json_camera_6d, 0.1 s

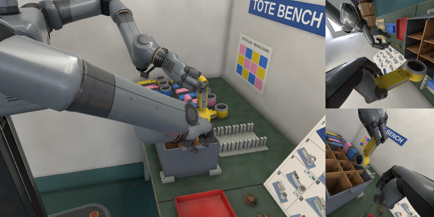R 103 103 697, 28 70 66, 73 -60 33, 18, tips 17 29 123, 25 64 124, 6 64 124, -13 41 66. L 120 -80 792, 89 28 37, -19 -51 84, 34, tips 17 -21 123, 26 -71 125, 6 -71 124, -13 -42 56. Base. Camera 1403, -1 -87 -50
{"right": {"position": [0.103, 0.103, 0.697], "rotation": [-0.620, -0.392, 0.680, 0.734, -0.596, 0.326], "gripper": 0.018, "thumb": [0.017, 0.029, 0.123], "index": [0.025, 0.064, 0.124], "middle": [0.006, 0.064, 0.124], "ring": [-0.013, 0.041, 0.066]}, "left": {"position": [0.120, -0.080, 0.792], "rotation": [-0.421, 0.816, 0.396, -0.191, -0.506, 0.841], "gripper": 0.034, "thumb": [0.017, -0.021, 0.123], "index": [0.026, -0.071, 0.125], "middle": [0.006, -0.071, 0.124], "ring": [-0.013, -0.042, 0.056]}, "base": [0.000, 0.000, 0.000]}

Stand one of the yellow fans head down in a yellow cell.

{"right": {"position": [0.103, 0.103, 0.697], "rotation": [-0.620, -0.392, 0.680, 0.734, -0.596, 0.326], "gripper": 0.018, "thumb": [0.017, 0.029, 0.123], "index": [0.025, 0.064, 0.124], "middle": [0.006, 0.064, 0.124], "ring": [-0.013, 0.041, 0.066]}, "left": {"position": [0.120, -0.078, 0.793], "rotation": [-0.426, 0.815, 0.392, -0.196, -0.506, 0.840], "gripper": 0.019, "thumb": [0.021, -0.053, 0.113], "index": [0.025, -0.054, 0.120], "middle": [0.006, -0.057, 0.119], "ring": [-0.013, -0.042, 0.057]}, "base": [0.000, 0.000, 0.000]}
